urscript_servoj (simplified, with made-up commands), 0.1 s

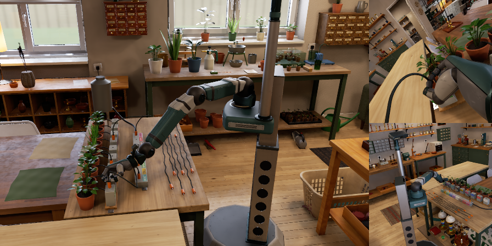R joints -51 81 51 -20 87, 571 683 117, 0 95 -32, 98 -6 -18, 0, tips 18 36 106, 19 52 108, 6 45 62. Torso joints 715. Base. Camera -10 1789 909, 20 -90 -39, -98 -22 1
servoj([-0.8883, 1.4121, 0.8825, -0.3507, 1.5192])
rq_move(255)
set_thumb([0.018, 0.036, 0.106])
set_index([0.019, 0.052, 0.108])
set_middle([0.006, 0.045, 0.062])
set_torso([0.715])
set_base([0.000, 0.000, 0.0000])

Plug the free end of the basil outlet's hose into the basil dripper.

servoj([-0.8898, 1.4434, 0.8575, -0.3400, 1.5224])
set_thumb([0.019, 0.048, 0.100])
set_index([0.022, 0.041, 0.101])
set_base([0.000, 0.000, 0.0004])
